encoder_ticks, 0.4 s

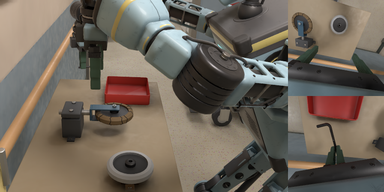R joints 132 32 -111 65 107 -84 11, 635 -279 134, 1 0 -100, -32 95 0, 6. L joints 131 36 -74 81 99 -116 49, 542 235 304, 0 0 -100, 0 100 0, 110. Torso joints 406. Base. Camera 494 931 580, -8 -90 -43, -100 6 6
3549,2412,784,2786,3264,1094,2172,6,3537,2456,1207,2972,3170,733,2606,110,406,0,0,2048

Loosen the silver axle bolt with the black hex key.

3556,2409,791,2779,3266,1079,2170,0,3537,2455,1207,2972,3170,733,2606,110,406,0,0,2048
